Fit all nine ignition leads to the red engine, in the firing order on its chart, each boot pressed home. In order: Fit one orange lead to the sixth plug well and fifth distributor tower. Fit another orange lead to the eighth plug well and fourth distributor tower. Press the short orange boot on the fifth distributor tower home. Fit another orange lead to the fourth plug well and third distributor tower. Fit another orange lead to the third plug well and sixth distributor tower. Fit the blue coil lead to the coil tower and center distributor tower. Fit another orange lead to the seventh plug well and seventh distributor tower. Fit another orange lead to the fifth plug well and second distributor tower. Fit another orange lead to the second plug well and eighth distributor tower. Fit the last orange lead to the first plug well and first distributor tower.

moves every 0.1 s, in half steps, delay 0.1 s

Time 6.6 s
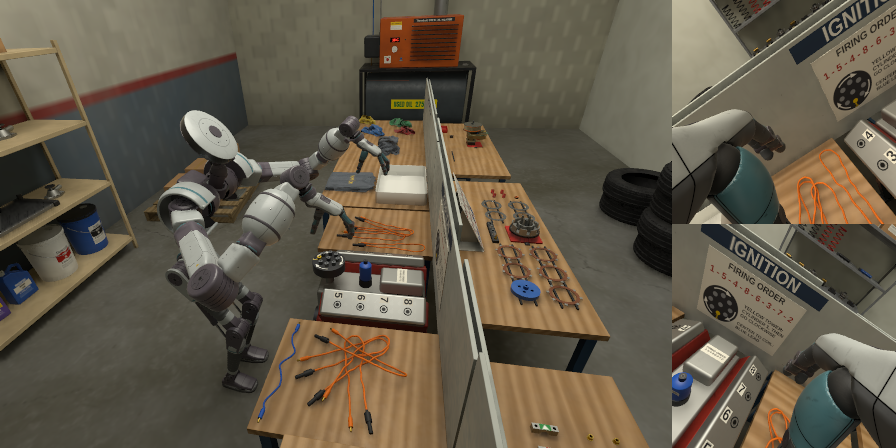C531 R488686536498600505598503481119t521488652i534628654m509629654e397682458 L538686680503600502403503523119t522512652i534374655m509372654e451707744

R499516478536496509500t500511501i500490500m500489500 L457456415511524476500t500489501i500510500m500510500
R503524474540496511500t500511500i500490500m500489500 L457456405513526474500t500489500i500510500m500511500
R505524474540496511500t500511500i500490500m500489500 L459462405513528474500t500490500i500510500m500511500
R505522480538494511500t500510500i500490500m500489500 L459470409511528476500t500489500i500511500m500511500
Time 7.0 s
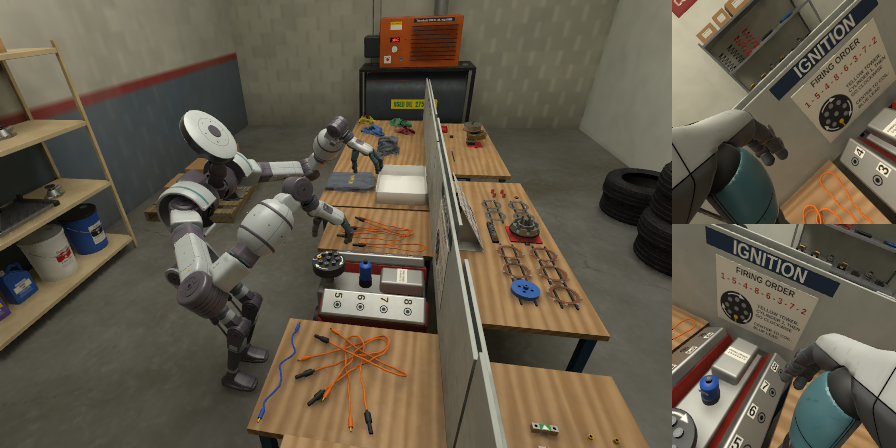C531 R487689534489595530598515487093t522501654i534614655m509615654e388688455 L530677662522597509410517541091t522499654i534389655m509385654e455706739

R503520482538496511500t500510500i500489500m500489500 L457478411511526476500t500489500i500511500m500511500
R503522482538498511500t500511500i500489500m500489500 L455488408511526476500t500489500i500511500m500511500
R503524480538498513500t500510500i500489500m500489500 L455496404511526474500t500490500i500505500m500511500
R503524480538500513500t500509500i500489500m500489500 L455500402511526474500t500491500i500505500m500505500
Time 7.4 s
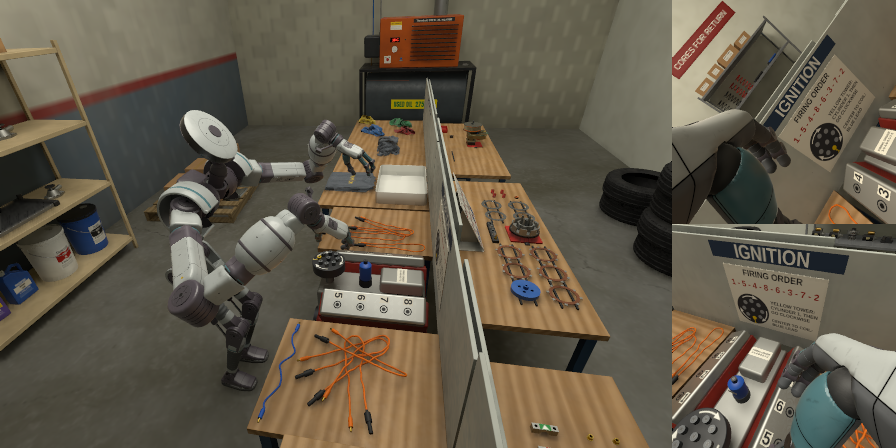C531 R488693531480582554596526495067t522514653i534601655m509601655e382694453 L522672643541591511424527559065t522486653i534402655m509399654e460707732

R503524482538502513500t500509500i500489500m500489500 L455502402513528476500t500498500i500504500m500505500
R503524482538504515500t500509500i500494500m500490500 L455502404513528476500t500498500m500504500
R503522482536504515500t500509500i500494500m500495500 L455504404511528474500t500497500
R501524484536504515500t500502499i500496499m500498499 L455506404511526474500t500488498i499506499m500505499e519506459
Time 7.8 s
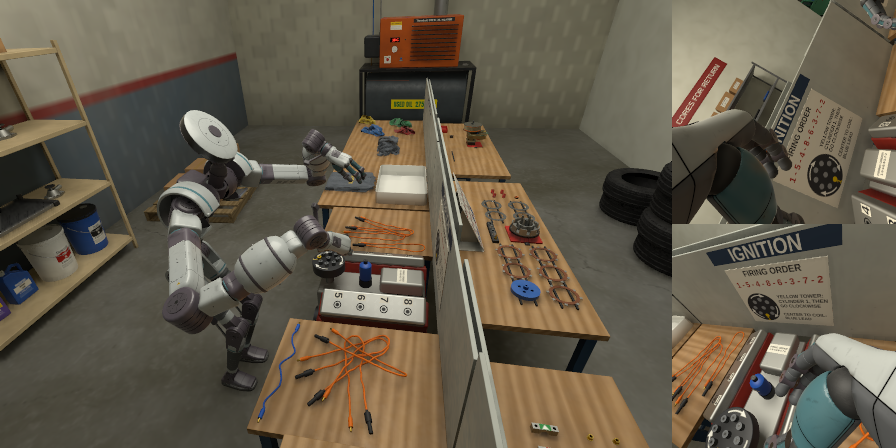C531 R488697528474565572593536502046t522523653i534590655m509589655e378699453 L514672625557582510440533573055t522481653i534406655m509405654e463708726

R501524484536506515500t501518496i499487498m500490497 L455504404511526474500t499500500i500501500m500501500e521502457
R501526484536506515500t500501500i500499500m500499500 L455502404511528476500t500497500i500501500m500502500
R501526484538504515500t500502500i500499500m500499500e480526501 L455504404511528476500t500504501i500497501m500498501
R500524486538504515500t499494502i500505501m500504502 L457504405511526474500t500501500i500498500
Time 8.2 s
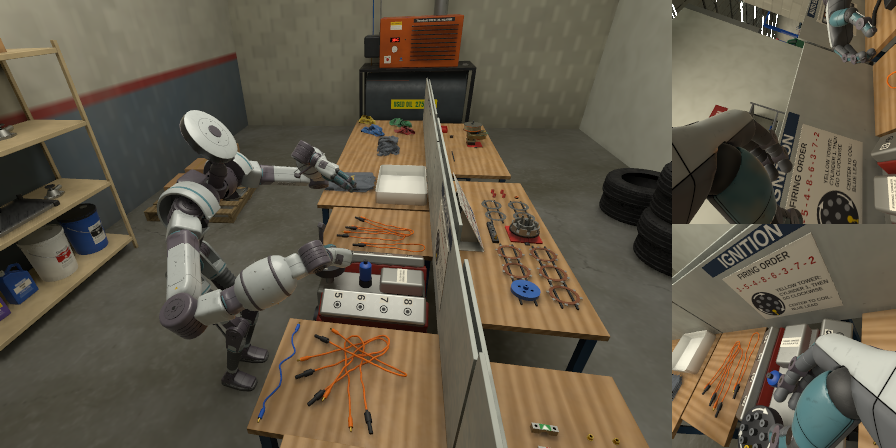C531 R488701525470538588588546510028t522534652i533582654m509583653e373706453 L504672601574567503465535587047t521476653i533409654m509408654e469709713

R500524486535506517500 L457506407513526474500
R500526488533508517500 L457506407513528474500
R498524488533508517500 L457504407511528474500
R498524488533508519500 L457504407511528474500
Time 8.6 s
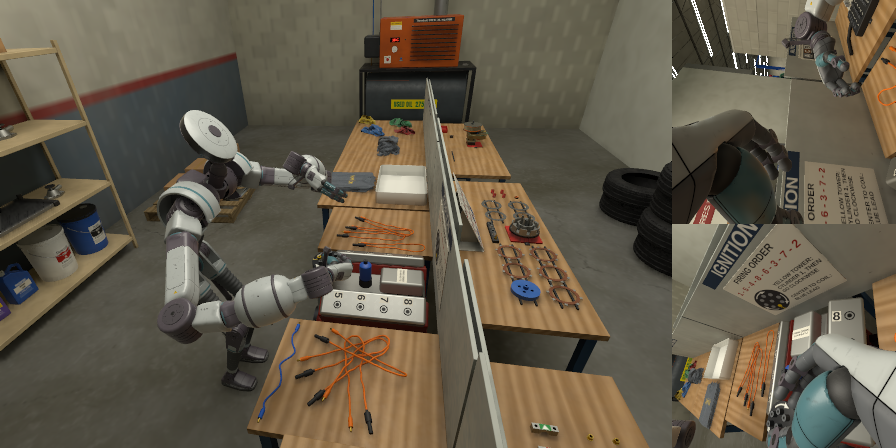C531 R488705523472510595583552519035t521530653i533585655m509586655e369712454 L496673581585552493489530595050t521477653i533407654m509407655e473709701

R498524488533508519500 L459506409511528474500
R498524488533510519500 L459512409511528476500e514494452
R498524490533510519500 L459518409513528476500
R496524490533508519500 L461522411513528474500
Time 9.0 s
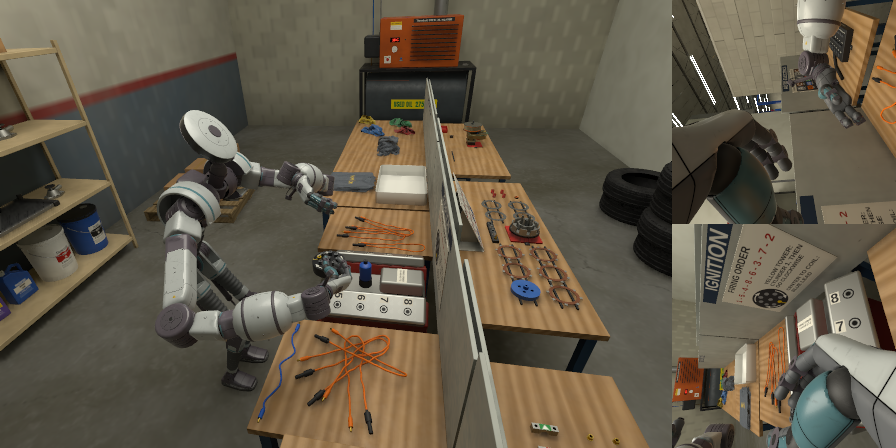C531 R488709520479483596577558527036t521530653i533585655m509586655e364719455 L488674560590537480513522597050t521477653i533407654m509407655e476708689

R496524490533508519500 L461530411511528474500
R496524492533510521500e474520505 L463534413511528474500
R498522492533510521500e472520505 L463534415511526476500
R496522492533510521500e472520505 L468528427511522480500
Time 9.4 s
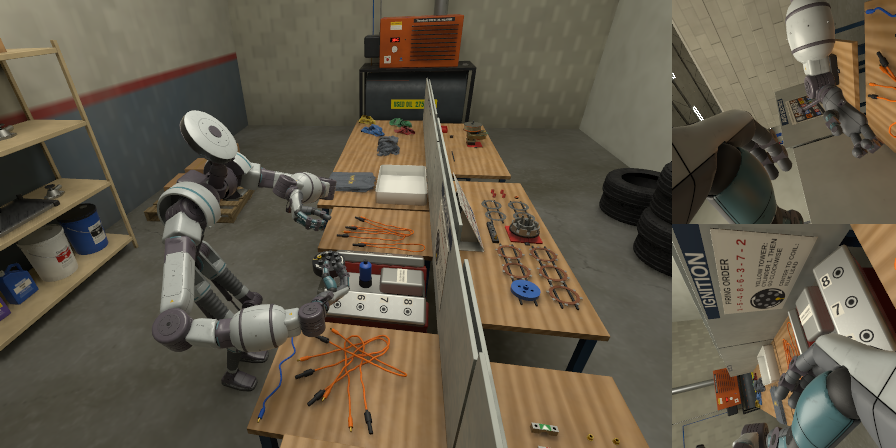C531 R488712518489458590570561537036t521530653i533585655m509586655e359723456 L479679541591523465534508594050t521477653i533407654m509407655e477709680

R496524494531510521500 L476524443509518484500
R496520494531510521500 L487512468504512490500
R496520494531510521500
R494520494531510523500
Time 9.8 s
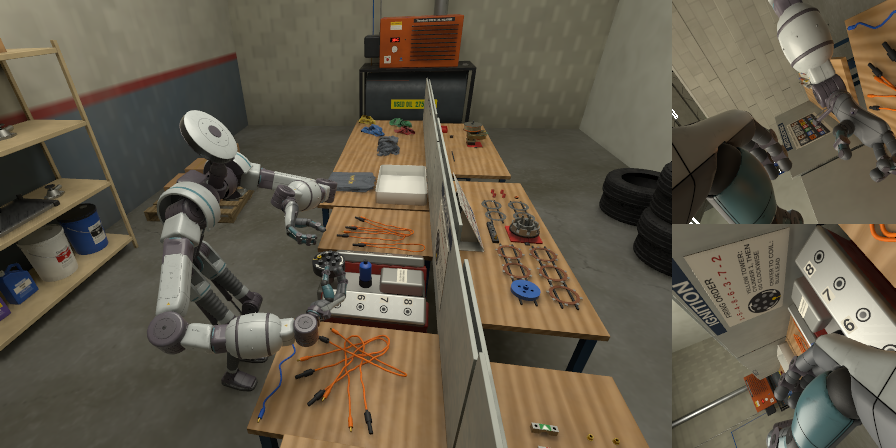C531 R488716516504438578563562547036t521530653i533585655m509586655e352728458 L475683530589516456544499590050t521477653i533407654m509407655e478709675

R494520494531510523500
R496518494531512523500
R496520494531512523500
R494518494529510521500
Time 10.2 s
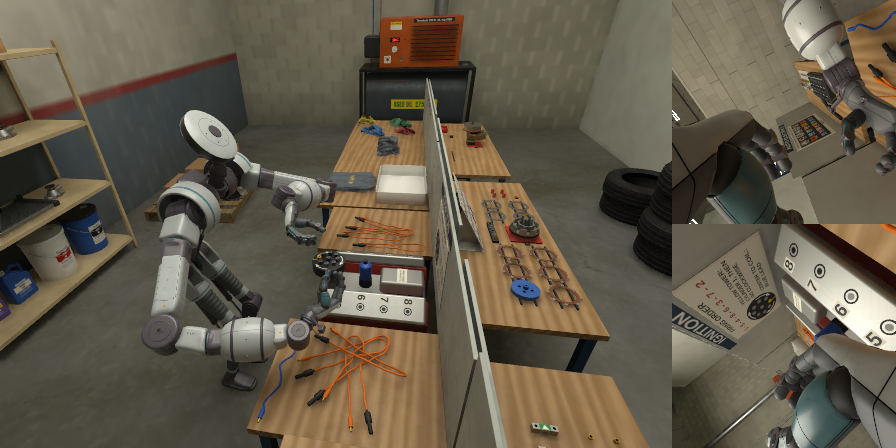C531 R488719514521424561557561556036t521530653i533585655m509586655e345732459 L475683530588516456545500589050t521477653i533407654m509407655e478708676

R494518496529510521500
R496516496531510523500
R496518496531510523500e468510507
R496516494529512523500
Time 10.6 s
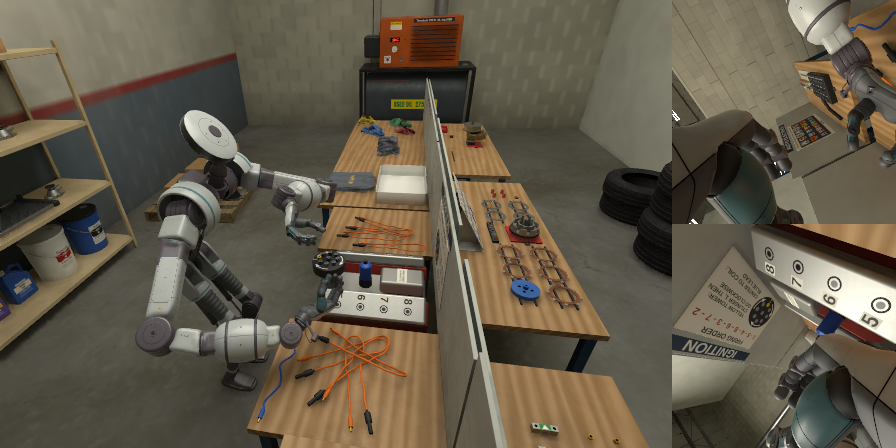C531 R488723512538417541551556565036t521530653i533585655m509586655e338735461 L475683530588516456545500589050t521477653i533407654m509407655e478708676

R494516494529512523500
R494516496529510525500
R496514496529510525500
R496512496529510525500
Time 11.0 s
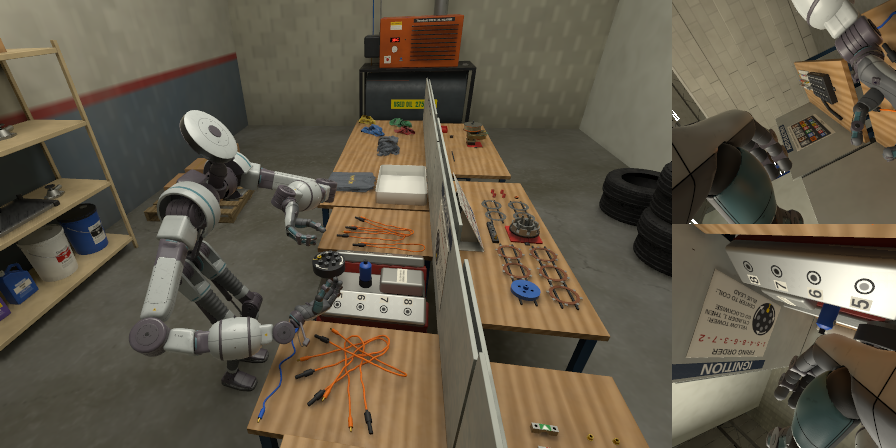C531 R487726510556419520548551572036t521530653i533585655m509586655e331737463 L475683530588516456545500589050t521477653i533407654m509407655e478708676

R496514496529510525500
R496512494529510525500
R496512494529512523500
R496512496529512523500
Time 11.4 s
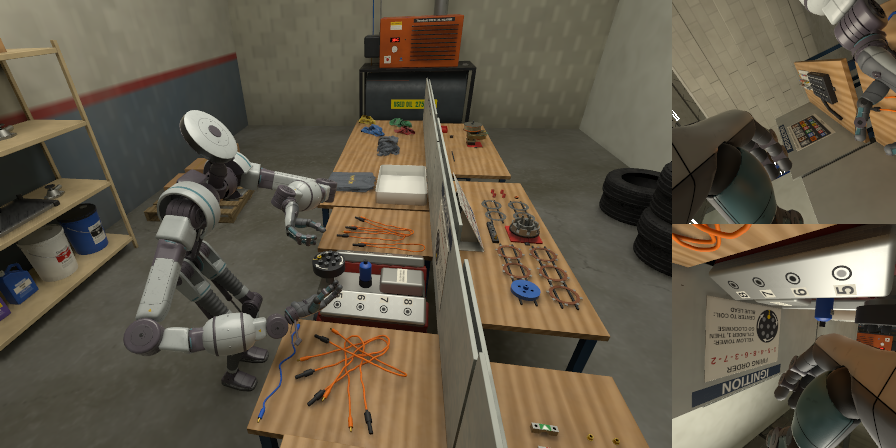C531 R487729508570429499544543578036t521530653i533585655m509586655e325741466 L475683530588516456545500589050t521477653i533407654m509407655e478708676

R496512496529510525500
R496510494529510525500
R498510494529510525500
R498512494529510527500
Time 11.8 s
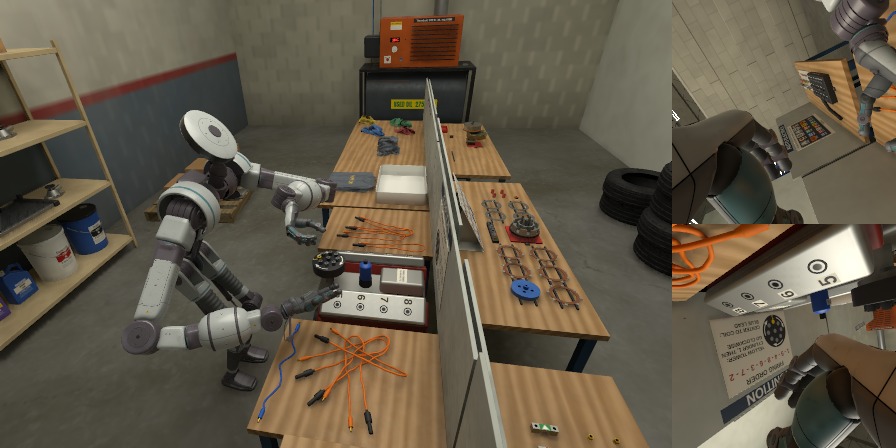C531 R487732506581445480544534583036t521530653i533585655m509586655e319748472 L475683530588516456545500589050t521477653i533407654m509407655e478708676

R498510494527510527500
R498510494527510527500
R500508494529510525500e498556552
R500508494529510525500e506560558
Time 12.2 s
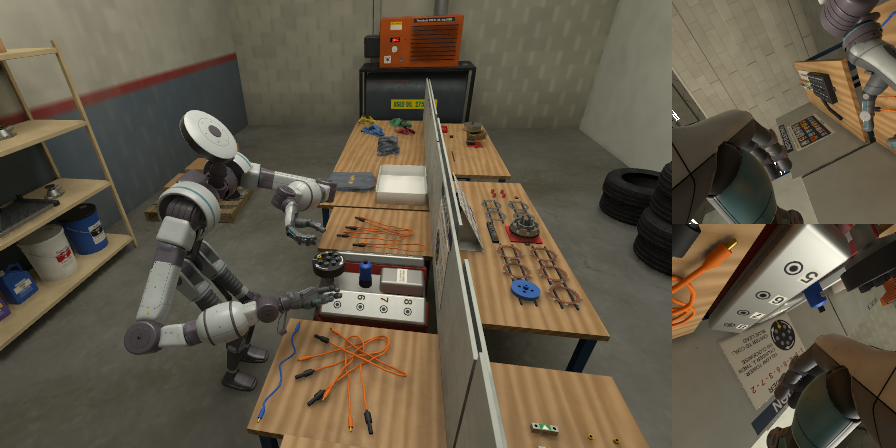C531 R487735504587465467544527586036t521530654i533585655m509586655e317754478 L475683530588516456545500589050t521477653i533407654m509407655e478708676

R500510492527510527500e514558557
R500508492527510527500e522552551
R500508492527510527500e529546545
R502506490527512525500e535536535
